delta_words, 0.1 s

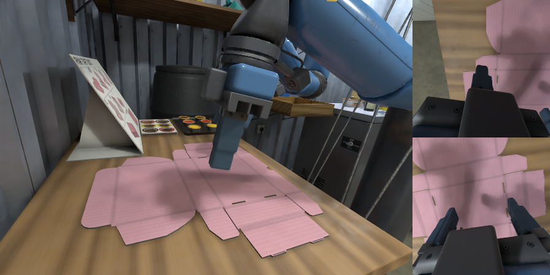R 62 126 472, -33 94 -9, -34 -4 94, 94. L 29 115 246, -16 99 -6, -16 4 99, 0. Base. Camera 1068, 2 32 95, 100 -7 0

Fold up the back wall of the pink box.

R down 13 L down 13 open 1 B500500500
